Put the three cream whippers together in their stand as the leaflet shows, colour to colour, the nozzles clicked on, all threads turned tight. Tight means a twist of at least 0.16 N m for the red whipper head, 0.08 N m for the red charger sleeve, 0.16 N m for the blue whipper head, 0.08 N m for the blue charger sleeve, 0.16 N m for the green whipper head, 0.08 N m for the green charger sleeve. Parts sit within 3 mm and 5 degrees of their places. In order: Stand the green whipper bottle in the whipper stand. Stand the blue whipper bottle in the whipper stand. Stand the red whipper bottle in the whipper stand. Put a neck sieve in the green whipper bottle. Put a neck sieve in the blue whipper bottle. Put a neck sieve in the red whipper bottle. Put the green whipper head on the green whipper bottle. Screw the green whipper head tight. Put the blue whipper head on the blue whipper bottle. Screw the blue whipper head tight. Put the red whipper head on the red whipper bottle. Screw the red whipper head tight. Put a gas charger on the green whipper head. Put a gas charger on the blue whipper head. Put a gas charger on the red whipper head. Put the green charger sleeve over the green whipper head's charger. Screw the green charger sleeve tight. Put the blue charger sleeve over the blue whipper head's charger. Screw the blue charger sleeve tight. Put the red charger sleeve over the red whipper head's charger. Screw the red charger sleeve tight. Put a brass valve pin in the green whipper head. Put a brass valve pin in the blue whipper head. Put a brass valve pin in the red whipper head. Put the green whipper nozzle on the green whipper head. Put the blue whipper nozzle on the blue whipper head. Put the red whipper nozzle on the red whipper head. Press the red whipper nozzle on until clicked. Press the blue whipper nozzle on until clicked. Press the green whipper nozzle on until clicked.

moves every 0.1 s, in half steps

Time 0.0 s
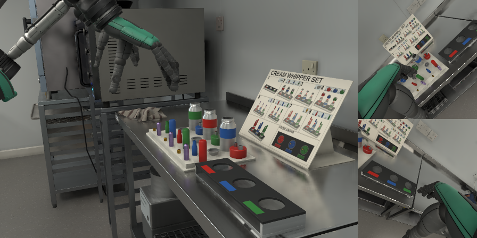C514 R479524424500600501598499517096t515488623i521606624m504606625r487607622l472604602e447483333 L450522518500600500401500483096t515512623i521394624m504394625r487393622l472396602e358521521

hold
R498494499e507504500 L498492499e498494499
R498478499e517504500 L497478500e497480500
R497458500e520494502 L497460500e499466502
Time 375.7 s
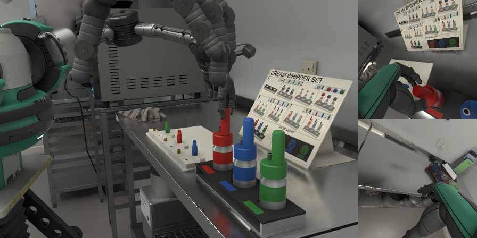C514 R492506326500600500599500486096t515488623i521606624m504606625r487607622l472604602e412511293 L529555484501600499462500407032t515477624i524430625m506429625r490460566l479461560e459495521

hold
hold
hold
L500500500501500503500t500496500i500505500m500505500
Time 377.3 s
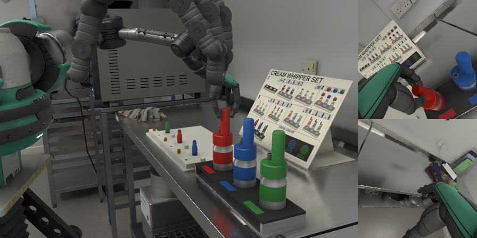C514 R492505326500600500599500486096t515488623i521606624m504606625r487607622l472604602e412511293 L528556484499600500402499480019t516470624i524436625m506437625r491460561l479460555e444498536

L499508502499610502500t501478492i498513496m500511495r500500497l500500498
L499508502499604502500l500500498
L501508503497600501500m499511496r499499498l500499498
L501508503498596499500e502516501
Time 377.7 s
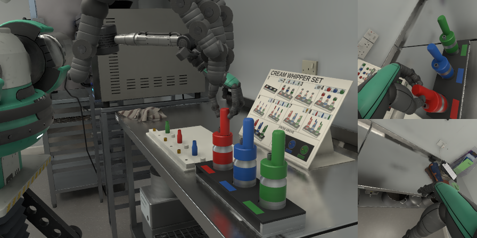C514 R492505326500600500599500486096t515488623i521606624m504606625r487607622l472604602e412511293 L528556484499600501412499548018t516470624i524436625m506437625r490460558l479460553e437503541

L501508503498596499500e520520493
L499508502499598502500r500499499l500499499e538528482
L499508502499606502500
L502508501499614502500
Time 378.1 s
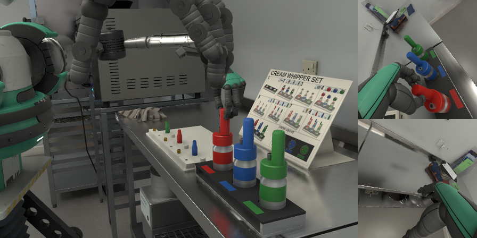C514 R492506326500600500599500486096t515488623i521606624m504606625r487607622l472604602e413512293 L529556484501600501463500593018t516470623i524436625m505437625r490459557l478459552e443507538

L502508501499618502500r500499499l500499499
L500508500499616502500e591506418
L500508500501602503500
L498508499501584503500
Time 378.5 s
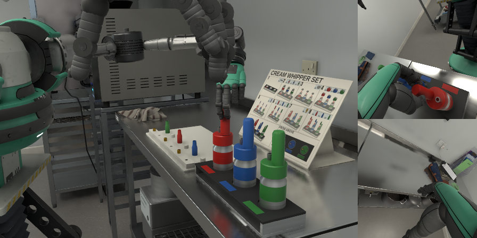C514 R492505326500600500599500486096t515488623i521606624m504606625r487607622l472604602e412511293 L529556484501600500536500593018t516470623i524436625m505437625r490458556l478458551e459509524

L497508501501550503500e542498450
L499506502501522503500
hold
hold
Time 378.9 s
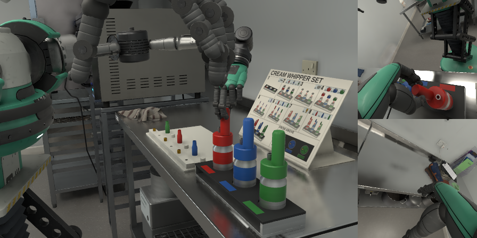C514 R492506326500600500599500486096t515488623i521606624m504606625r487607622l472604602e412511293 L529556484500600500550500587018t516470624i524436625m505437625r490458556l478458551e464508518

Lt500478492r499499499
Lt500487497i499507498m500506498r500499500
L499504502t500499500i500501500m500501500r500501500
Lt501501500i500499500m500499500r500501500
Lt501501500i500498500m500498500
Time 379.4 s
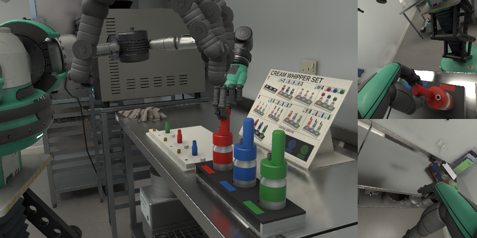C514 R492506326500600500599500486096t515488623i521606624m504606625r487607622l472604602e412511293 L529556484500600500550500587021t515472624i524435625m505436625r490458556l478458551e464508518

L499502502502490501500t500501500i500498500m500498500
L500496500502468501500t500502500i500497500m500498500
L499492502502440501500t500505500i500496500m500495500r500500503l500501501
L499492502500410500500t500504500m501495500r500501504l501503503e432494577
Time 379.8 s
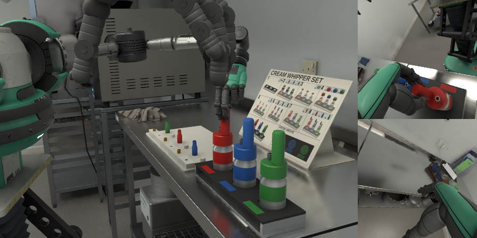C514 R492506326500600500599500486096t515488623i521606624m504606625r487607622l472604602e412511293 L529556484499600501531499595027t515474624i524432625m505433625r490459556l478458551e460508523

L497496501500390500500r500501507l501502506e414488585
L497498501500382500500i500499500m501499500l500501504
L498498499498386499500l500500502
L498498499499390497500r500500502l500500502e430480543
